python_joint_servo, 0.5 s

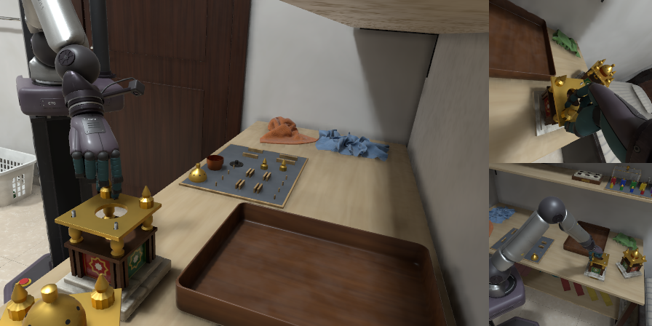R joints 14 42 18 97 -62 10 54, 641 7 169, 0 0 -100, 100 0 0, 14, tips 7 27 125, 24 67 126, 6 45 70, -10 40 63, -22 40 56. Torso joints 735. Camera 1263 -112 472, -77 52 -37, 53 84 8
arm.servo_j([0.248, 0.737, 0.312, 1.688, -1.089, 0.180, 0.942])
arm.gripper.move(0.014)
arm.move_thumb(0.007, 0.027, 0.125)
arm.move_index(0.024, 0.067, 0.126)
arm.move_middle(0.006, 0.045, 0.070)
arm.move_ring(-0.010, 0.040, 0.063)
arm.move_little(-0.022, 0.040, 0.056)
torso.move(0.735)

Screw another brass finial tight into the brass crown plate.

arm.gripper.move(0.000)
arm.move_thumb(0.011, 0.044, 0.124)
arm.move_index(0.024, 0.049, 0.123)
arm.move_middle(0.006, 0.045, 0.069)
arm.move_little(-0.022, 0.040, 0.055)
